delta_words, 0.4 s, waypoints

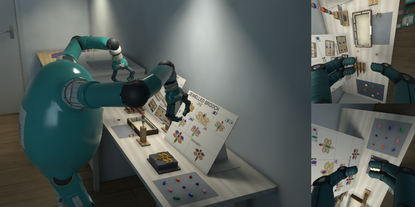R 123 577 1408, 33 94 6, -70 29 -65, 22, tips 0 -20 130, 12 19 131, -12 19 130. L -165 578 1942, 26 96 13, -92 29 -28, 30, tips 0 24 130, 12 -23 130, -12 -23 130. Base. Camera 846, 1 34 94, 100 -2 0

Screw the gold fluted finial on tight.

R right 0 open 1t500500500i500499500m500500500 L left 30 up 2 away 61 ccw 11 open 1t500500500i500499500m500500501
